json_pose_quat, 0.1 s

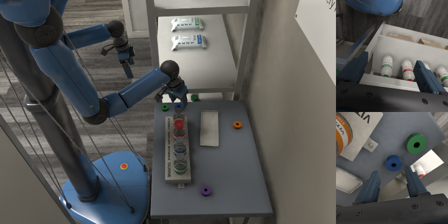R 444 25 52, 17 19 -97, -75 66 0, 51. L 222 229 93, 15 0 -99, 0 100 0, 94. Base. Camera 390 -888 962, 0 68 -73, 100 -5 -4
{"right": {"position": [0.444, 0.025, 0.052], "rotation": [0.116, -0.410, 0.903, 0.053], "gripper": 0.051}, "left": {"position": [0.222, 0.229, 0.093], "rotation": [0.075, 0.002, 0.997, 0.002], "gripper": 0.094}, "base": [0.000, 0.000, 0.000]}

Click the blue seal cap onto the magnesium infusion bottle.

{"right": {"position": [0.441, 0.030, 0.046], "rotation": [0.115, -0.422, 0.898, 0.055]}}
